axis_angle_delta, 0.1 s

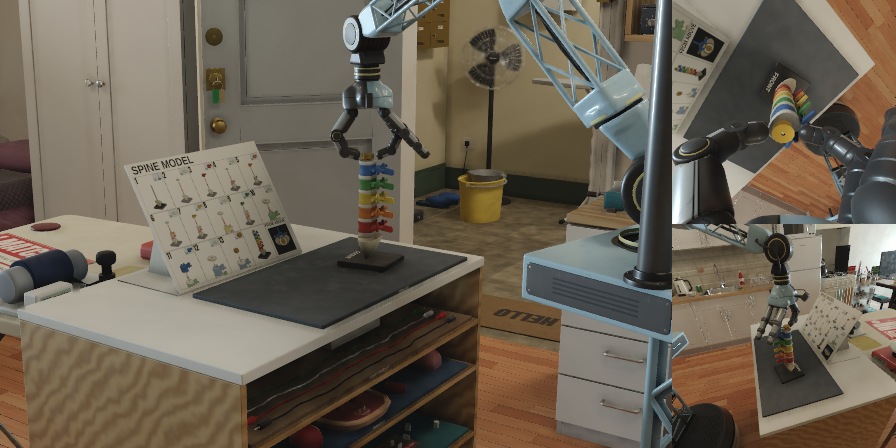R 771 58 259, -1 -1 -100, -61 -79 2, 35, tips 0 -30 158, 30 124 157, 0 28 160, -30 125 157. Base. Camera -864 1511 638, 75 -62 -24, -64 -77 0

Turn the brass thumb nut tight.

position: 0.0 -0.1 0.1; rotation: 0.00 0.00 1.00 22.0; gripper: 3.5; thumb: 0.0 0.0 0.0; index: 0.0 0.0 0.0; middle: 0.0 0.0 0.0; ring: 0.0 0.0 0.0
base: 0.0 0.0 0.0
